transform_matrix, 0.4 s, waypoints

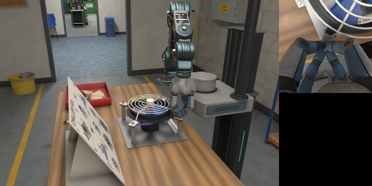R 323 302 125, 0 0 -100, -90 -43 0, 6, tips 0 -13 158, 13 0 158, 0 13 158, -13 0 158. Base. Camera 723 1159 597, -23 -90 -38, -97 25 -1
matrix: 0.430 -0.903 -0.003 0.323 -0.903 -0.430 0.004 0.302 -0.005 0.001 -1.000 0.125; gripper: 0.006; thumb: 0.000 -0.013 0.158; index: 0.013 0.000 0.158; middle: 0.000 0.013 0.158; ring: -0.013 0.000 0.158
base: 0.000 0.000 0.000

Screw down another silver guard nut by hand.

matrix: 0.867 -0.498 -0.001 0.323 -0.498 -0.867 0.004 0.301 -0.003 -0.003 -1.000 0.117; gripper: 0.005; thumb: 0.000 -0.011 0.157; index: 0.012 0.000 0.157; middle: 0.000 0.012 0.157; ring: -0.013 0.000 0.157
